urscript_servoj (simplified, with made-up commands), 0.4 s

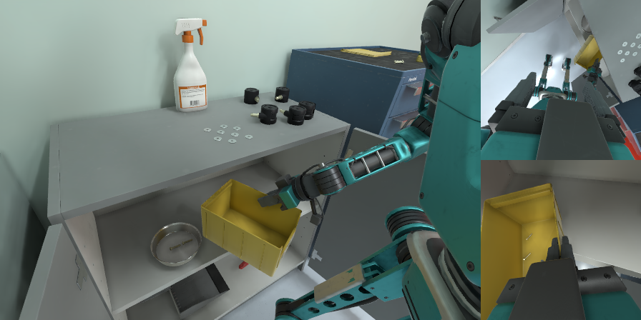R joints -33 32 -19 114 -33 -47 76, 307 -302 172, 70 -23 -68, -34 -94 -2, 7. L joints 121 14 -84 90 -59 102 -99, 365 -2 672, 0 0 -100, -1 -100 0, 94. Torso joints 134. Camera 294 230 642, 15 -83 -53, -98 -20 5
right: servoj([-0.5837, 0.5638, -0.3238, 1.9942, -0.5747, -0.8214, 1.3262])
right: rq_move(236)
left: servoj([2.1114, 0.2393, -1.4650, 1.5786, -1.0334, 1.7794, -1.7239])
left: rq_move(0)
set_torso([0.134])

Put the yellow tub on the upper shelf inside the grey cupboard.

right: servoj([-0.5417, 0.5535, -0.1624, 1.8216, -0.5011, -0.8154, 1.4632])
right: rq_move(255)
left: servoj([2.1109, 0.2402, -1.4653, 1.5812, -1.0341, 1.7780, -1.7229])
